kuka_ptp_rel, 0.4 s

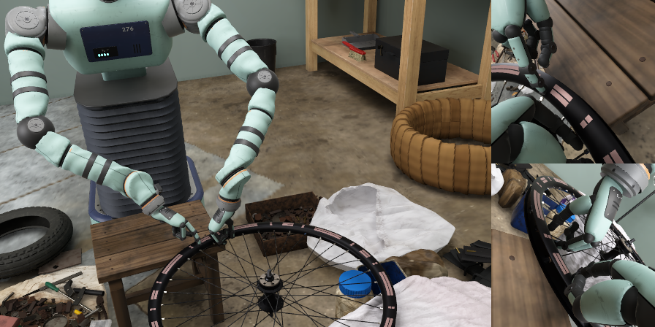R joints 75 19 -88 66 14 -32 72, 535 80 319, 6 7 -100, 66 74 10, 0, tips 28 65 79, 24 91 102, 5 34 54. L joints 69 45 -73 67 90 -53 -24, 550 208 312, -16 36 -92, -24 89 39, 5, tips 13 -27 104, 13 -53 106, 6 -36 62. Torso joints 7. Camera 1664 35 1116, -87 19 -45, 24 97 -6

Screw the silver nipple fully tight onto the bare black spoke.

R: PTP_REL {A1 -0.02, A2 0.02, A3 0.05, A4 0.27, A5 0.06, A6 -0.29, A7 0.04}
L: PTP_REL {A1 -7.63, A2 0.52, A3 12.05, A4 -4.97, A5 19.43, A6 1.70, A7 -25.34}
L: GRIP(6.0)
L: SET_index({index_x 0.3, index_y 1.2, index_z -0.1})
